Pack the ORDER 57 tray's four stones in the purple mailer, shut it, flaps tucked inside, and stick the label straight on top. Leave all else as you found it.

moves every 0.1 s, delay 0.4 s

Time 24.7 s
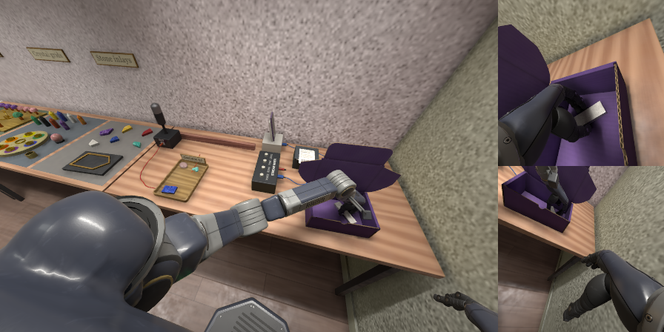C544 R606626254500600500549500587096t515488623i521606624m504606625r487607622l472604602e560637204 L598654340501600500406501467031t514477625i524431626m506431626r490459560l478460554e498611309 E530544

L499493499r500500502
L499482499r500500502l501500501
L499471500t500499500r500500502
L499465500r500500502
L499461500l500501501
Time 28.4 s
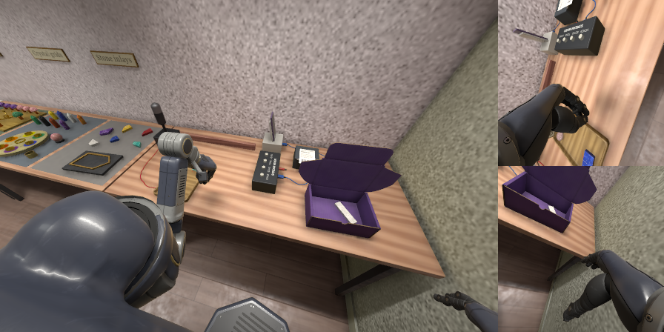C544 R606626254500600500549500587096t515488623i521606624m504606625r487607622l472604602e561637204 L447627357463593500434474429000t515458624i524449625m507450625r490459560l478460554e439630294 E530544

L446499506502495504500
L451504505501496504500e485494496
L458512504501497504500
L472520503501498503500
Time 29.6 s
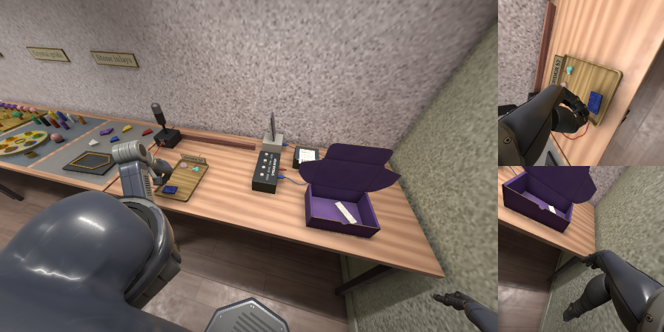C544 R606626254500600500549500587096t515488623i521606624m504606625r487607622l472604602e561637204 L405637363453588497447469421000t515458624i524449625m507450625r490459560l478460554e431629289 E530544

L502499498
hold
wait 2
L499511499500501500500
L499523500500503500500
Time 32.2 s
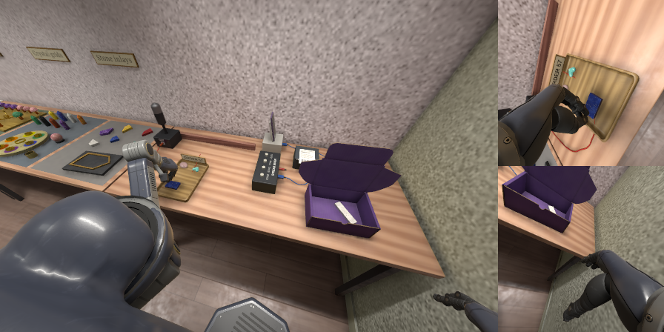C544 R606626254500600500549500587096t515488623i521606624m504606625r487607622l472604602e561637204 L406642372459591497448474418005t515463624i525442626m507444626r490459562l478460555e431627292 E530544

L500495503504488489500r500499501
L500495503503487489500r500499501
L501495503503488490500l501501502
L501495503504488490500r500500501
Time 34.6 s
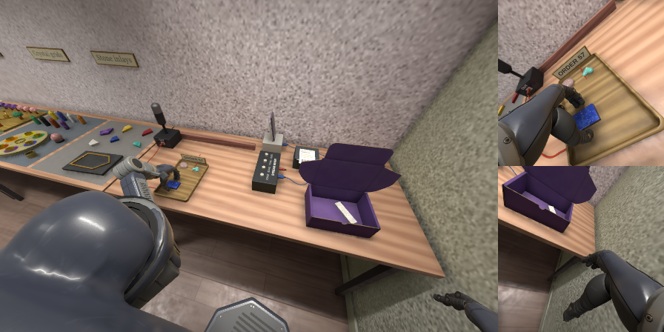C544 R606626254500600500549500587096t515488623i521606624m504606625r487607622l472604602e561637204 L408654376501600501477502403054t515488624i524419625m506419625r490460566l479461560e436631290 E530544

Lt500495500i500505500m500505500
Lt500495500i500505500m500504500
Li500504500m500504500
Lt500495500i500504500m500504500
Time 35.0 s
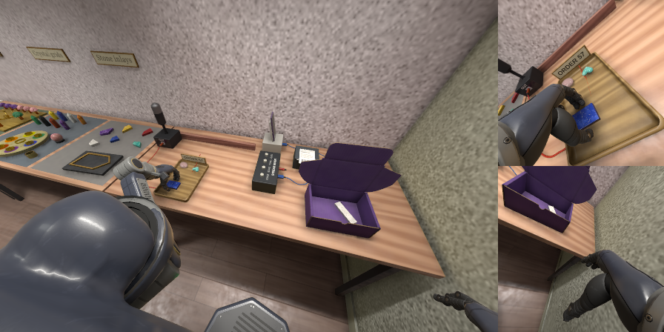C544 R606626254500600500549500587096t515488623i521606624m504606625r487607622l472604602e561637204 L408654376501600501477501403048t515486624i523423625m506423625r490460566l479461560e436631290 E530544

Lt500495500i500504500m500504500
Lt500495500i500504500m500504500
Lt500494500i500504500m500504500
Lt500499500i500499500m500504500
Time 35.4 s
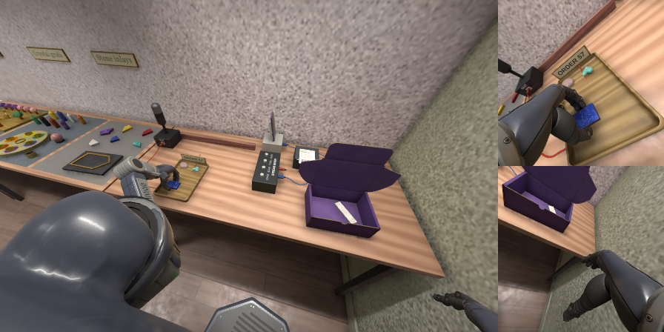C544 R606626254500600500549500587096t515488623i521606624m504606625r487607622l472604602e561637204 L408654376501600501477501403040t515483624i523429625m506428625r490460566l479461560e436631290 E530544

Lt500495499i500501500m500501500r500500499
Lt501490498i500503499m500502499r500500497l500500498
Lt501488498i500505499m500503499l500500497
Li499505499m500504498r500500497
Li499505499r500500497l501500497
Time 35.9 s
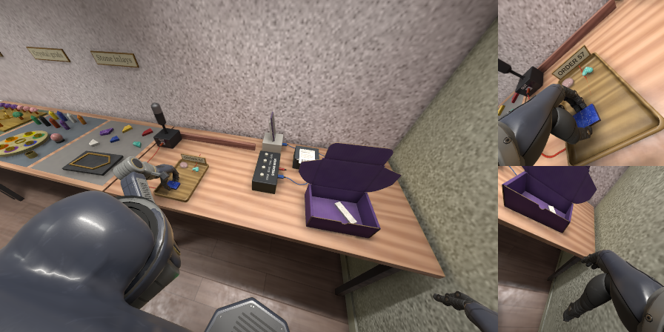C544 R606626254500600500549500587096t515488623i521606624m504606625r487607622l472604602e561637204 L408654376501600501477501403036t515482625i524431625m506432625r490460566l479461560e436631290 E530544

Lr500500497
Lm500504499r500500497l501499498
Lr500500497l500500498
L500499499
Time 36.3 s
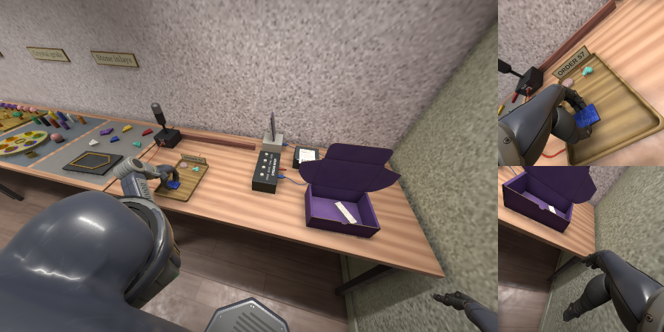C544 R606626254500600500549500587096t515488623i521606624m504606625r487607622l472604602e561637204 L408654376501600501477501403034t515481624i523432625m506431625r490460562l479461557e436631290 E530544

L500493499r500499497l500500498
L500484499
L500474499
L500467499r499499499l500499499
L500460499
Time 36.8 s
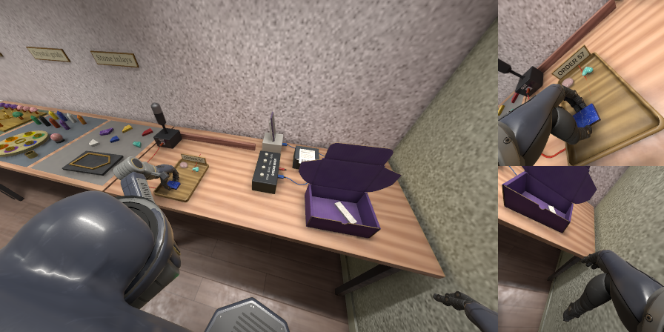C544 R606626254500600500549500587096t515488623i521606624m504606625r487607622l472604602e561637204 L408654375501600501477501403034t515480624i523432625m506431625r491460559l479461554e436630290 E530544

L502457499
L512459496r500499499l500499499e490491509
L525465492
L539479487
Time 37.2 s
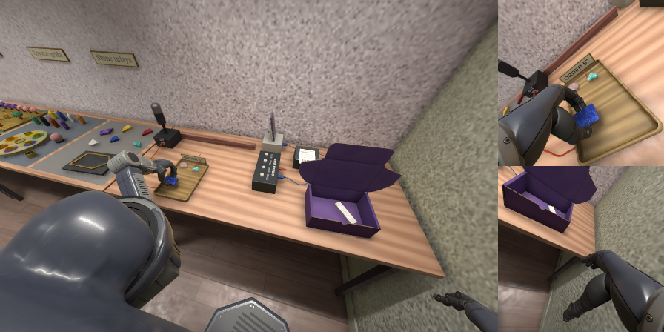C544 R606626254500600500549500587096t515488623i521606624m504606625r487607622l472604602e561637204 L408642375501600501477502403034t515480624i523432625m506431625r490459557l479460552e432628294 E530544

L550493484500500500500
L554499483
L555499483
L554500483500499500500
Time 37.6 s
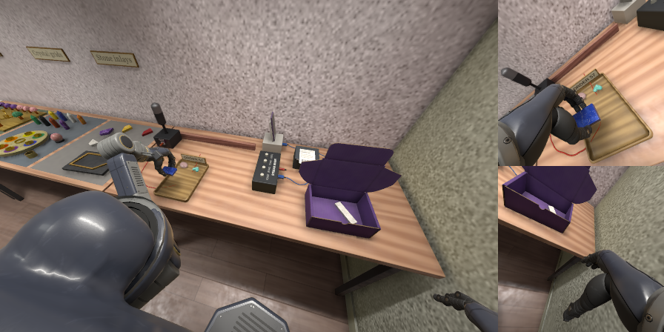C544 R606626254500600500549500587096t515488623i521606624m504606625r487607622l472604602e561637204 L416626373501600502477502403034t515480624i523432625m506431625r490458556l478458551e432626296 E530544

L554500483
L554500483
L554500484
L554500484
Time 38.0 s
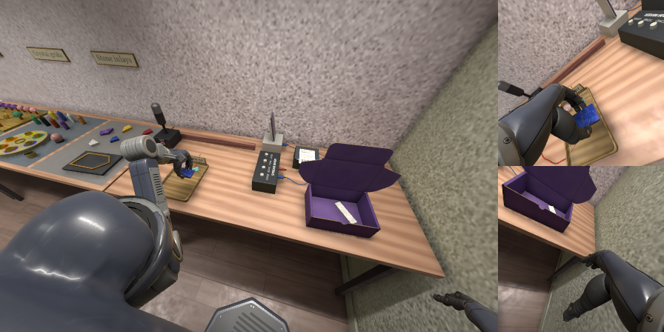C544 R606626254500600500549500587096t515488623i521606624m504606625r487607622l472604602e561637204 L439626367500600502477502403034t515480624i523432625m506431625r490458556l478458551e442632290 E530544

L553499485
L554499486500499499500e507500502
L554500486
L554500487
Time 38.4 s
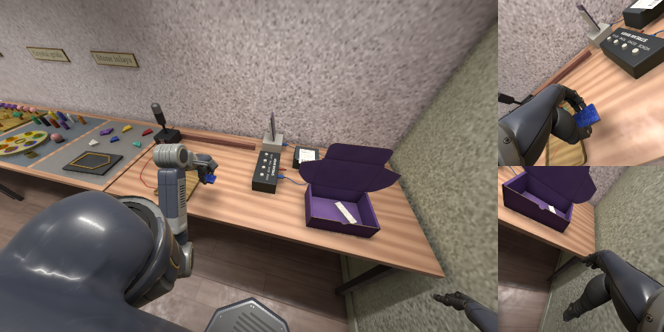C544 R606626254500600500549500587096t515488623i521606624m504606625r487607622l472604602e561637204 L463626360500600502478502402034t515480624i523432625m506431625r490458556l478458551e449635287 E530544

L555500489
L555500490
L555500490
L555499491499499500500
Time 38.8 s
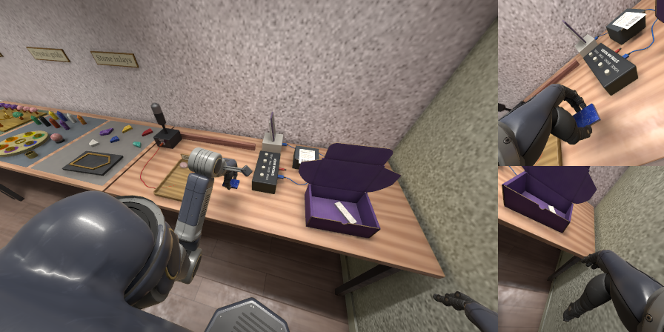C544 R606626254500600500549500587096t515488623i521606624m504606625r487607622l472604602e561637204 L487626354500600502479502402034t515480624i523432625m506431625r490458556l478458551e453635289 E530544

L555499493
L555500493500499499500
L555500493e529484521
L555499493e531482520
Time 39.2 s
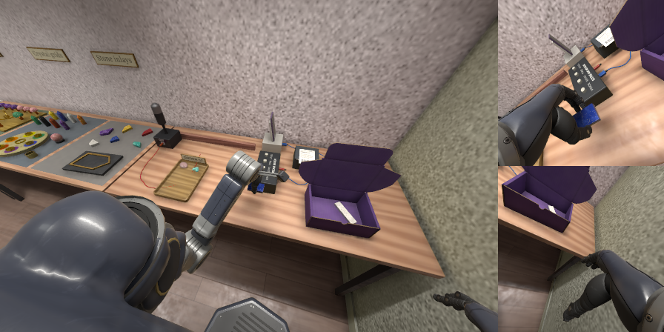C544 R606626254500600500549500587096t515488623i521606624m504606625r487607622l472604602e561637204 L511627351500600502479502402034t515480624i523432625m506431625r490458556l478458551e461631299 E530544

L554499493
L554499493
L555499494500499499500
L554500494
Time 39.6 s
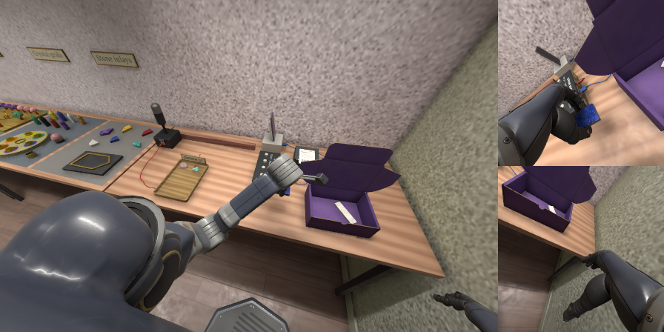C544 R606626254500600500549500587096t515488623i521606624m504606625r487607622l472604602e561637204 L536627348500600501481501402034t515480624i523432625m506431625r490458556l478458551e474624308 E530544

L549501494
L534508495
L518514497
L505510499
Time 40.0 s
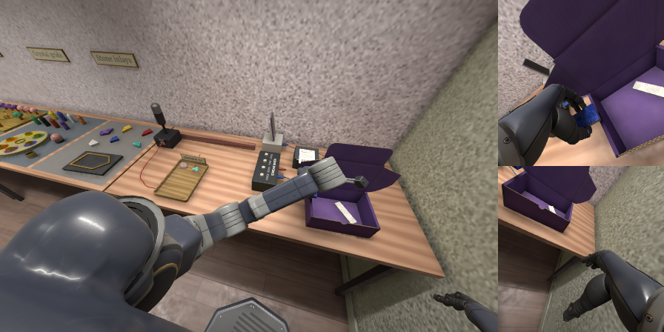C544 R606626254500600500549500587096t515488623i521606624m504606625r487607622l472604602e561637204 L561627346500600501482501402034t515480624i523432625m506431625r490458556l478458551e491615311 E530544

L499503500
hold
hold
L499499500
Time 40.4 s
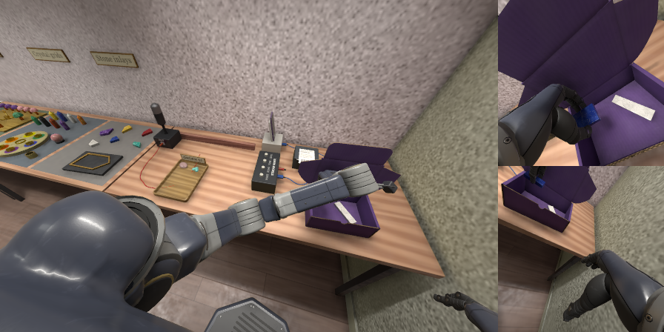C544 R606626254500600500549500587096t515488623i521606624m504606625r487607622l472604602e560637204 L574631344500600501482501402034t515480624i523432625m506431625r490458556l478458551e497612310 E530544

hold
L499505500
L499517500
L499528500501500501500
L499535501e492509496
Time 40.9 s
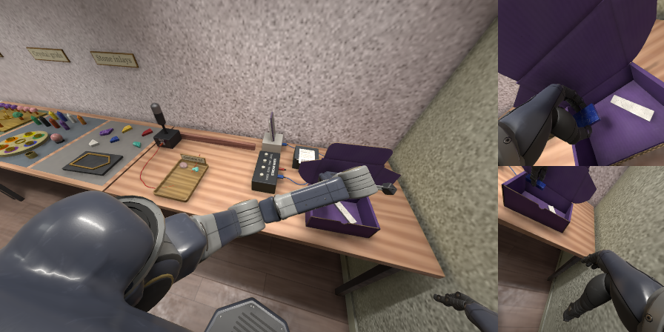C544 R606626254500600500549500587096t515488623i521606624m504606625r487607622l472604602e560637204 L574631345501600501482501402034t515480624i523432625m506431625r490458556l478458551e497612310 E530544

L499534500
L499528500
L499521499
L499515499
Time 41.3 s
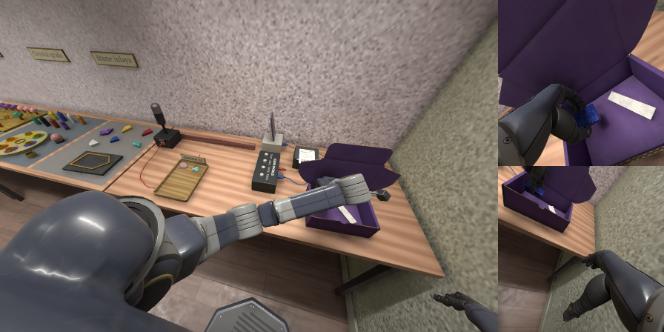C544 R606626254500600500549500587096t515488623i521606624m504606625r487607622l472604602e561637204 L574643345500600502482502402034t515480624i523432625m506431625r490458556l478458551e494616308 E530544

L499509499t500495499i500502499m500503499
L499503500t500499500i500501500m500501500
L499500500t500502500i500498500m500498500
Lt500503500i500497500m500497500
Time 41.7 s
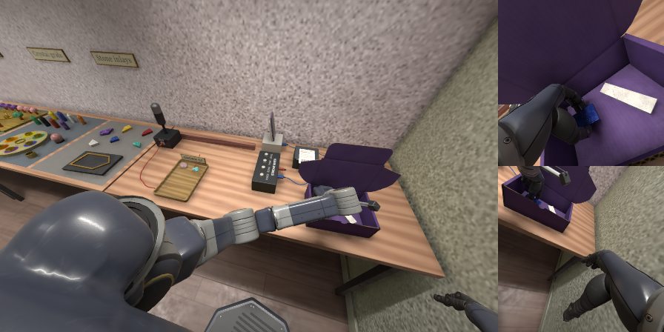C544 R606626254500600500549500587096t515488623i521606624m504606625r487607622l472604602e561637204 L574653345500600502482502402034t515480624i523432625m506431625r490458556l478458551e492618306 E530544

Lt500503500i500496500m500496500
Lt500503500
Lt500499500i500496500m500496500r500500503l500502504
Lr500501503l500501503
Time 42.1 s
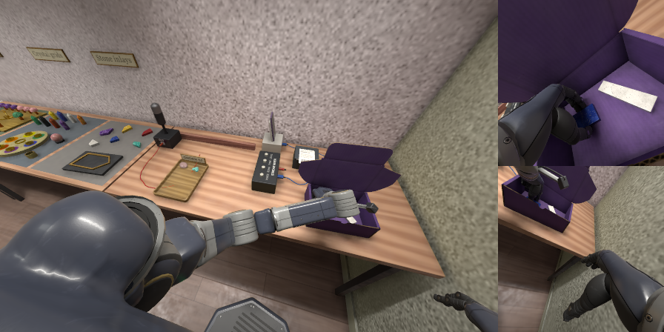C544 R606626254500600500549500587096t515488623i521606624m504606625r487607622l472604602e561637204 L574654345500600502482502402038t515483624i524430625m506430625r490458556l478458551e492619306 E530544

Lr500502507l501502506
Li500499500r500500504
Lr500500503l500500503
Lr500500502l500500502
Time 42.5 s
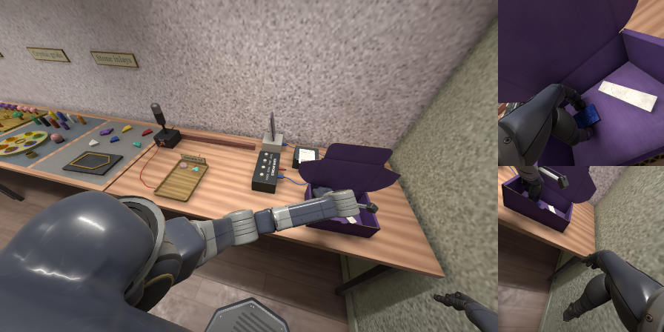C544 R606626254500600500549500587096t515488623i521606624m504606625r487607622l472604602e561637204 L574654345500600502482502402043t515484624i524425625m506425625r490458558l478460554e492619306 E530544

Ll500500502
Lr500500502
Lr500500502
L498500500
hold
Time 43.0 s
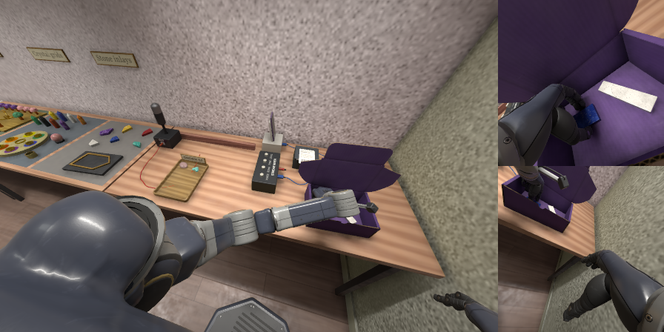C544 R606626254500600500549500587096t515488623i521606624m504606625r487607622l472604602e561637204 L574654345500600502482502402043t515483624i524424625m506424625r490459564l478461559e492619306 E530544

hold
L498499499
hold
L499497500
L499487500
L499474500
L499464500
L499459500
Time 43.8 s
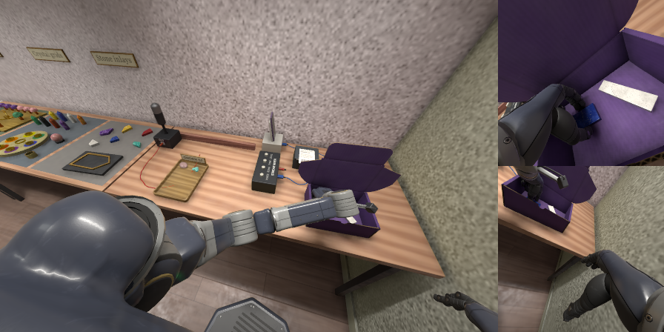C544 R606626254500600500549500587096t515488623i521606624m504606625r487607622l472604602e561637204 L574654345500600502482502402043t515483624i524424625m506424625r490459566l478461559e492619306 E530544

L499456499
L498458497e510483511
L497469490
L495481484
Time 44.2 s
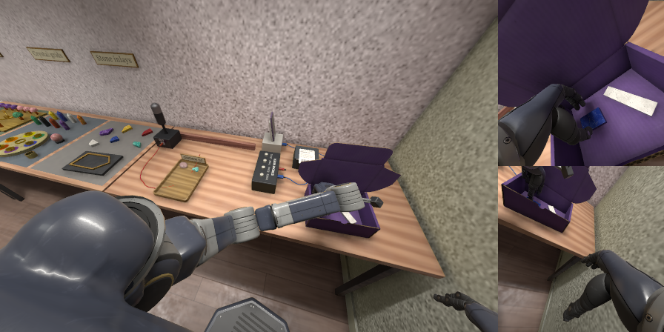C544 R606626254500600500549500587096t515488623i521606624m504606625r487607622l472604602e561637204 L574642345500600502482502402043t515483624i524424625m506424625r490459566l478461559e495615308 E530544

L496491487
hold
L499500499
hold
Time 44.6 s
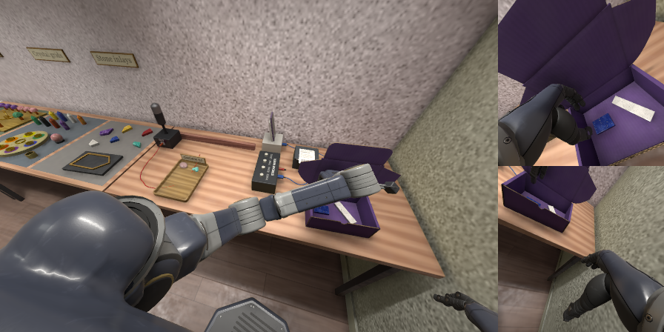C544 R606626254500600500549500587096t515488623i521606624m504606625r487607622l472604602e560637204 L573627342500600502482502402043t515483624i524424625m506424625r490459566l478461559e498611310 E530544

hold
Lt500503501i499495501m500504498
Lt500512502i497485502m499517488
Lt500522500i495479500m499530469
Lt500525498i494479498m500526459
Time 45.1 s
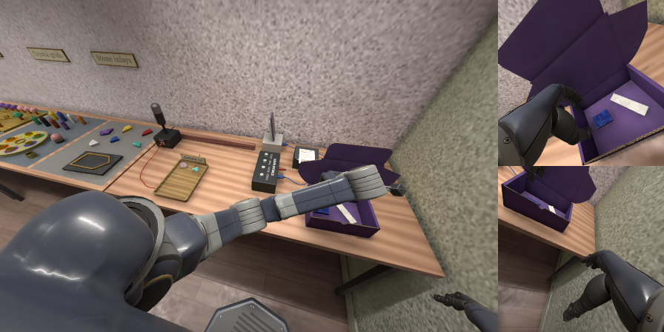C544 R606626254500600500549500587096t515488623i521606624m504606625r487607622l472604602e560637204 L573626340500600502482502402043t515483624i524424625m506424625r490459566l478461559e498611310 E530544

Lt500518497i494484497m501514467
Lm501501482
Lm500501492
Lm500500495
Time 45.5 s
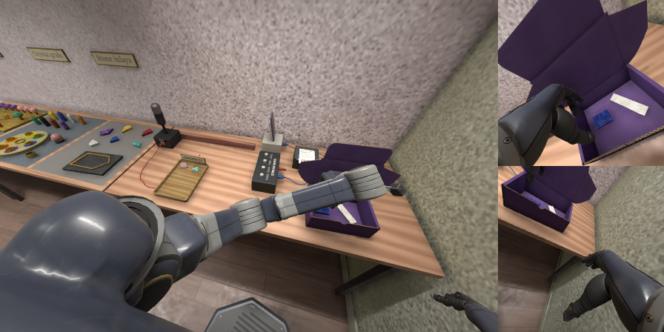C544 R606626254500600500549500587096t515488623i521606624m504606625r487607622l472604602e560637204 L573626340500600502482502402059t515503625i519403626m505454595r490459566l478461559e498611310 E530544

L496499500t500496501i500504501
L484499501500497500500t500489501i500512501
L469498502500494500500t500488501i500512501
L456497504499492499500t500488499i500508499
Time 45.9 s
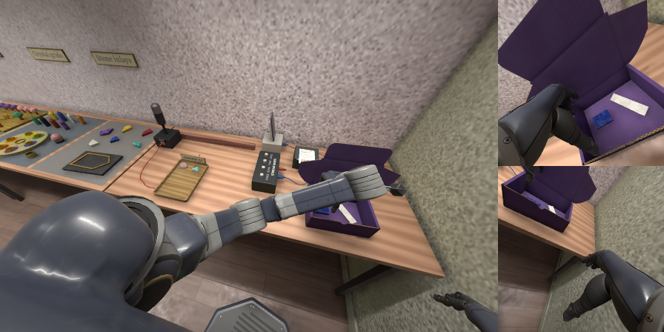C544 R606626254500600500549500587096t515488623i521606624m504606625r487607622l472604602e560637204 L573626340500600502482502402071t515512623i515396624m506456576r490459566l478461559e498611310 E530544

L448496505499490500500t500490494i500508490
L445496505500490500500t500488486i500510484
L447496504500490500500t501489484i501510484e478520486
L451496504500491500500t501490488i501510491e493525466
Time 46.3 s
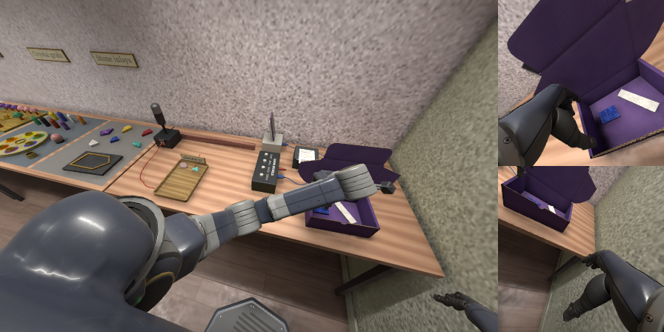C544 R606627254500600500549500587096t515488623i521606624m504606625r487607622l472604602e560637204 L561625341501600502489502401051t515499624i515410626m506456574r490459566l478461559e491616310 E530544

L454497503500491501500t501488494i501511497e502524458
L453499504500491502500t501490498i501510499e502518463
L449498506500490501500t501489499i502512499e498514470
L445498508500490501500i501506500e494510478
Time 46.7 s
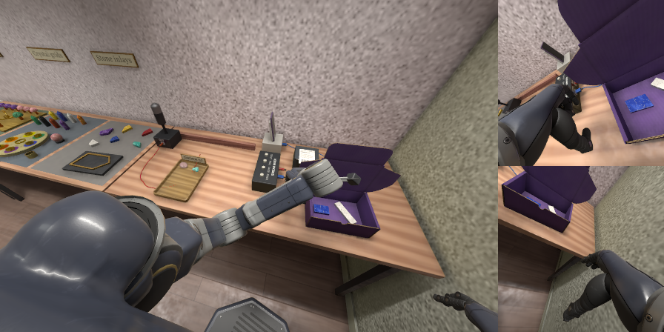C544 R606627254500600500549500587096t515488623i521606624m504606625r487607622l472604602e561637204 L539623343502600502504502400030t516485609i516423609m506456574r490459566l478461559e483625302 E530544

L444498510500489501500i501505500e490507488
L445499514500489501500t500495500i500503500e488505496
L446499518500489501500t499504500i500504499m500500499
L448500521500490500500t500504500i500501500m500501500
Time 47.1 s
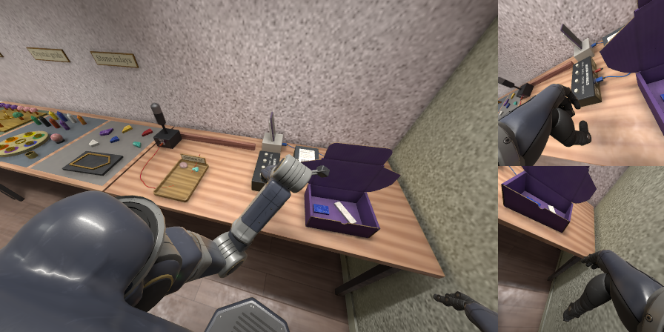C544 R606626254500600500549500587096t515488623i521606624m504606625r487607622l472604602e561637204 L517623345501600501518501402011t517472606i518436608m506456574r490459566l478461559e482632289 E530544

L449501524500490500500t500501500i500501500m500500501
L451501527500490501500t501497499i501502499m500500499r500500499
L453502530500490501500t501495500i499500500m500499500r500500501
L455502532500491500500t500499499i500501499r500500501
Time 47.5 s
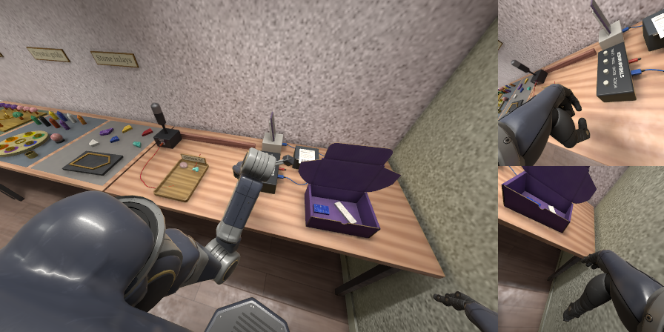C544 R606626254500600500549500587096t515488623i521606624m504606625r487607622l472604602e561637204 L494622353501600501534501406009t517472606i518439608m506457574r490459566l478461559e477633289 E530544

L456503534500491500500t500499500i500499500m500500501
L457503535501491500500i500501500
L457503535501491500500t500497499i500503499m500500499r500500498l500500499
L457503535501490500500t500499500i500499500m500500501r499500500l501500500
